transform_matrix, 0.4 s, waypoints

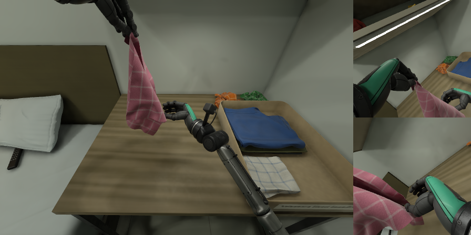R 569 47 966, 25 97 -8, 97 -25 0, 34, tips 15 23 124, 21 71 125, 4 71 125, -12 72 122, -28 74 110. L 557 114 1221, 34 -36 -87, -80 38 -46, 0, tips 13 -44 124, 22 -48 125, 5 -49 127, -13 -47 122, -27 -49 109. Base. Head 0 32. Camera 154 1 1284, 76 0 -65, 0 -100 0
right matrix: 0.022 0.968 0.249 0.569 0.077 -0.250 0.965 0.047 0.997 -0.002 -0.080 0.966; gripper: 0.034; thumb: 0.015 0.023 0.124; index: 0.021 0.071 0.125; middle: 0.004 0.071 0.125; ring: -0.012 0.072 0.122; little: -0.028 0.074 0.110
left matrix: -0.494 -0.801 0.338 0.557 -0.855 0.377 -0.356 0.114 0.159 -0.465 -0.871 1.221; gripper: 0.000; thumb: 0.013 -0.044 0.124; index: 0.022 -0.048 0.125; middle: 0.005 -0.049 0.127; ring: -0.013 -0.047 0.122; little: -0.027 -0.049 0.109
base: 0.000 0.000 0.000
head: 0.000 0.561

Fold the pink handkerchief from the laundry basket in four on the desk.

right matrix: 0.021 0.969 0.248 0.577 0.078 -0.249 0.965 0.079 0.997 -0.001 -0.081 0.963; gripper: 0.033; index: 0.021 0.070 0.125; ring: -0.012 0.071 0.122
left matrix: -0.493 -0.802 0.337 0.557 -0.855 0.377 -0.356 0.113 0.158 -0.464 -0.872 1.221; thumb: 0.020 -0.080 0.103; index: 0.018 -0.027 0.114; middle: 0.005 -0.036 0.119; little: -0.027 -0.050 0.109
head: 0.000 0.562
